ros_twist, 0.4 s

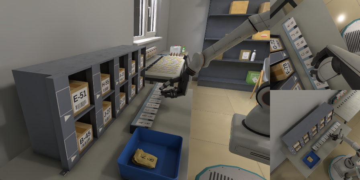R 599 -14 105, 80 46 -39, -18 -42 -89, 15, tips 22 48 177, 33 85 178, 9 85 177, -14 57 94, -31 56 84. Base. Camera 248 925 485, 48 -80 -36, -85 -52 1

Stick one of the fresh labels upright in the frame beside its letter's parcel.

twist: {linear: {x: -0.009, y: -0.125, z: -0.001}, angular: {x: 0.30, y: 0.27, z: -0.60}}
gripper: {position: 0.015}
thumb: {thumb_x: 0.000, thumb_y: 0.000, thumb_z: 0.000}
index: {index_x: 0.000, index_y: 0.000, index_z: 0.000}
middle: {middle_x: 0.000, middle_y: 0.000, middle_z: 0.000}
ring: {ring_x: 0.000, ring_y: 0.000, ring_z: 0.000}
little: {little_x: 0.000, little_y: 0.000, little_z: 0.000}
cmd_vel: {linear: {x: 0.000, y: 0.000}, angular: {z: 0.000}}
